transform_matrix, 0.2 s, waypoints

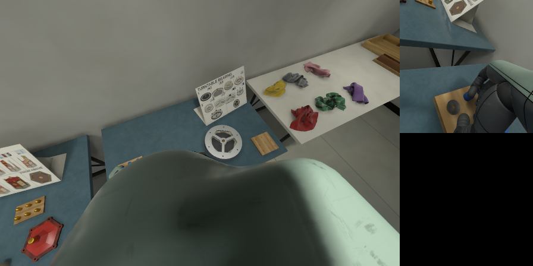R 407 309 831, 1 -1 -100, 83 56 0, 22, tips 22 28 129, 22 85 130, 8 52 90, -13 48 80. Base. Camera 87 -29 1678, 41 -22 -89, -47 -88 0
matrix: -0.558 0.830 0.008 0.407 0.830 0.558 -0.008 0.309 -0.011 0.002 -1.000 0.831; gripper: 0.022; thumb: 0.022 0.028 0.129; index: 0.022 0.085 0.130; middle: 0.008 0.052 0.090; ring: -0.013 0.048 0.080
base: 0.000 0.000 0.000

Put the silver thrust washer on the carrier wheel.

matrix: -0.587 0.810 0.000 0.402 0.810 0.587 -0.004 0.321 -0.003 -0.002 -1.000 0.830; middle: 0.008 0.052 0.089; ring: -0.014 0.048 0.081
